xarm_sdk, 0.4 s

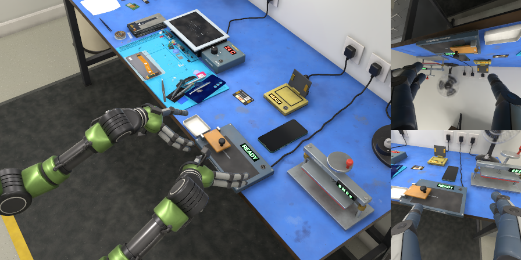R 819 -78 128, 87 11 -47, 21 -97 15, 126, tips 0 -73 146, 12 73 147, -12 73 147. L 807 105 129, 77 -41 -50, 47 88 0, 121, tips 0 71 146, 12 -69 147, -12 -66 147. Camera 317 -685 1148, 37 56 -74, 83 -55 0
right.set_servo_cartesian([818.7, -77.8, 128.1, 162.4, -60.3, 27.4])
right.set_gripper_position(850)
right.move_thumb(0.0, -72.9, 146.0)
right.move_index(11.5, 72.9, 146.7)
right.move_middle(-11.5, 72.7, 146.8)
left.set_servo_cartesian([807.5, 105.4, 128.6, -179.5, 60.3, 152.3])
left.set_gripper_position(816)
left.move_thumb(0.0, 70.9, 145.8)
left.move_index(11.5, -68.9, 146.8)
left.move_middle(-11.5, -65.6, 147.2)

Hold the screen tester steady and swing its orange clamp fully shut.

right.set_servo_cartesian([814.2, -78.6, 130.7, 162.5, -60.2, 27.4])
right.move_thumb(0.0, -74.8, 145.4)
right.move_index(11.5, 73.6, 146.5)
right.move_middle(-11.5, 73.8, 146.7)
left.set_servo_cartesian([803.7, 108.0, 132.3, -179.3, 60.2, 152.4])
left.set_gripper_position(850)
left.move_thumb(0.0, 74.3, 145.8)
left.move_index(11.5, -73.9, 146.4)
left.move_middle(-11.5, -73.6, 147.2)
